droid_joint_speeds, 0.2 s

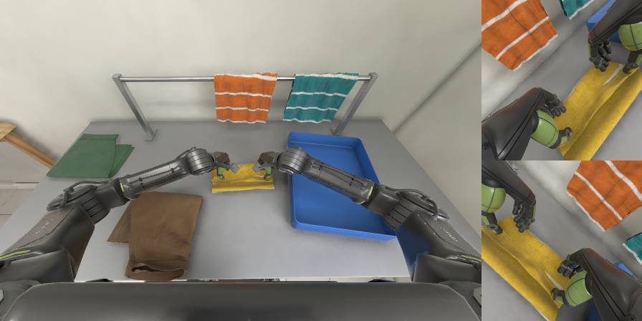R joints 45 38 -66 108 31 -66 52, 477 -96 43, -3 7 -100, 96 27 -1, 32, tips 15 23 125, 21 70 125, 4 70 125, -13 70 122, -27 73 110. L joints 48 34 -71 107 28 -68 57, 478 69 42, -2 -6 -100, -97 26 1, 31, tips 15 -24 124, 21 -70 125, 4 -70 125, -13 -71 122, -28 -72 110. Torso joints 430. Base. Head 0 52. Camera 98 0 612, 61 0 -79, 0 -100 0

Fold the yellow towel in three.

[0.07, 0.00, -0.12, -0.10, 0.01, 0.11, 0.04, 0.67, 0.000, 0.000, 0.000, 0.000, 0.000, 0.000, 0.000, 0.000, 0.000, 0.000, 0.000, 0.000, 0.000, 0.000, 0.000, -0.02, -0.02, -0.01, -0.08, -0.02, 0.07, -0.02, 0.68, 0.000, 0.000, 0.000, 0.000, 0.000, 0.000, 0.000, 0.000, 0.000, 0.000, 0.000, 0.000, 0.000, 0.000, 0.000, 0.000, 0.000, 0.000, 0.00, 0.00, 0.00]
